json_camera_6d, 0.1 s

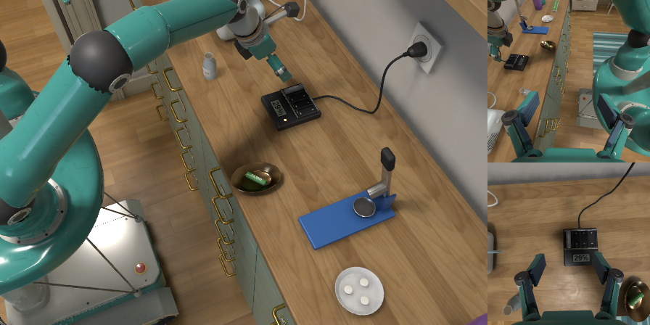R 79 -229 1050, 46 30 83, 38 78 -50, 80. L -319 -354 956, 41 89 21, -87 44 -21, 96. Camera 903, 0 -53 -84
{"right": {"position": [0.079, -0.229, 1.050], "rotation": [0.800, -0.548, -0.244, 0.383, 0.779, -0.495], "gripper": 0.080}, "left": {"position": [-0.319, -0.354, 0.956], "rotation": [0.280, 0.093, -0.955, -0.870, 0.445, -0.212], "gripper": 0.096}}

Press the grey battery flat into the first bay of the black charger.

{"done": true}
